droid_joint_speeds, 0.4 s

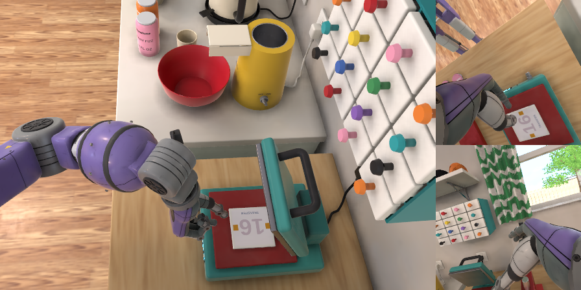R joints 110 36 -61 141 -144 87 -56, 436 35 376, 41 74 -53, 91 -27 33, 96, tips 15 -12 123, 21 106 124, 4 106 125, -13 107 122. L joints 61 54 -24 111 -114 100 43, 514 306 114, 79 1 -61, 60 21 77, 7, tips 15 -31 124, 16 -62 125, 6 -44 74, -10 -40 66. Torso joints 461. Camera 432 19 838, 12 53 -84, 99 -10 8

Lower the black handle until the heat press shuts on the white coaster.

[0.00, 0.00, 0.00, 0.00, 0.00, 0.00, 0.00, 0.00, 0.000, 0.000, 0.000, 0.000, 0.000, 0.000, 0.000, 0.000, 0.000, 0.000, 0.000, 0.000, 0.01, -0.01, 0.03, -0.02, 0.05, 0.02, 0.06, 0.87, 0.001, 0.013, 0.001, -0.002, -0.010, 0.000, 0.001, 0.003, 0.001, 0.000, 0.000, 0.000, 0.000]
